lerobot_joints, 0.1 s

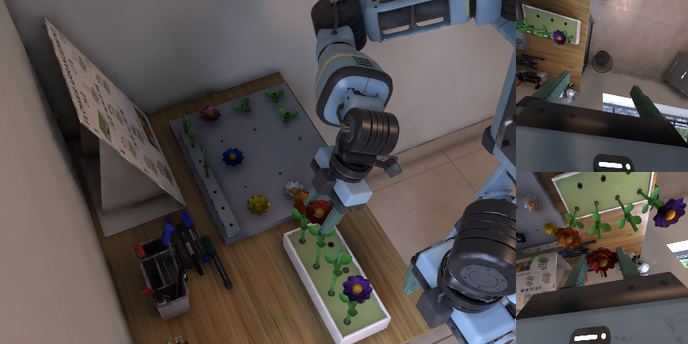R joints 82 28 -74 106 57 -95 72, 488 -101 267, 34 0 -94, 0 100 0, 50. L joints 119 35 -90 83 -75 103 -130, 501 208 466, 0 0 -100, 0 100 0, 110. Torso joints 508. Base. Camera 812 362 1178, -24 -53 -81, -91 41 -1
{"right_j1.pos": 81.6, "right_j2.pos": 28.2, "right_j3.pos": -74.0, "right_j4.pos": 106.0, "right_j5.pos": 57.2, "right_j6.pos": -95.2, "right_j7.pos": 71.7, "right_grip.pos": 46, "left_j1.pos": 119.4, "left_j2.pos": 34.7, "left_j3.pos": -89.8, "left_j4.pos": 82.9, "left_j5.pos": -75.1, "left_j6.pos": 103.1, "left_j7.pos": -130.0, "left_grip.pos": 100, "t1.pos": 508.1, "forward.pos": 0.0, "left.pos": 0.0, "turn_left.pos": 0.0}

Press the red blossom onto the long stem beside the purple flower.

{"right_j1.pos": 82.1, "right_j2.pos": 20.9, "right_j3.pos": -74.5, "right_j4.pos": 103.3, "right_j5.pos": 56.1, "right_j6.pos": -97.7, "right_j7.pos": 75.3, "right_grip.pos": 35, "left_j1.pos": 119.4, "left_j2.pos": 34.7, "left_j3.pos": -89.8, "left_j4.pos": 82.9, "left_j5.pos": -75.1, "left_j6.pos": 103.0, "left_j7.pos": -130.0, "left_grip.pos": 100, "t1.pos": 508.1, "forward.pos": -0.2, "left.pos": -0.2, "turn_left.pos": 0.0}
